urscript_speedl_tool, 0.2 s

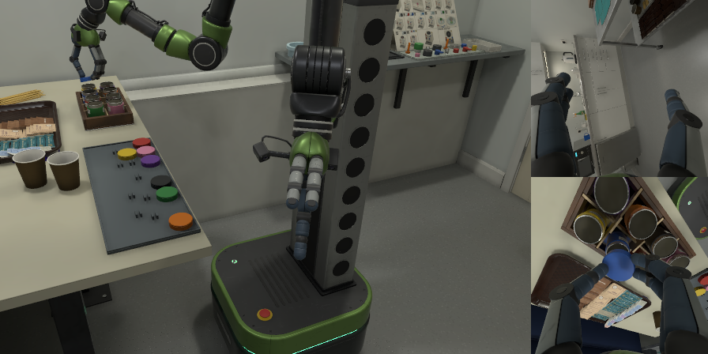R -551 431 1388, -3 99 -15, 94 -2 -33, 31, tips 0 -24 145, 12 24 146, -12 25 145. L 58 353 487, -14 45 -88, 7 89 45, 126, tips 0 75 145, 12 -74 147, -12 -74 147. Base. Camera 1306, 1 50 87, 100 -3 0

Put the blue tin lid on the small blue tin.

speedl(in_tool([-0.012, -0.006, 0.020, 0.19, 0.30, 0.00]), a=5) # right
rq_move(222) # right
set_thumb([0.000, 0.000, 0.000]) # right
set_index([0.000, 0.000, 0.000]) # right
set_middle([0.000, 0.000, 0.000]) # right
speedl(in_tool([0.000, 0.000, 0.000, 0.00, 0.00, 0.00]), a=5) # left
rq_move(0) # left
set_thumb([0.000, 0.000, 0.000]) # left
set_index([0.000, 0.000, 0.000]) # left
set_middle([0.000, 0.000, 0.000]) # left
set_base([0.000, 0.000, 0.00])
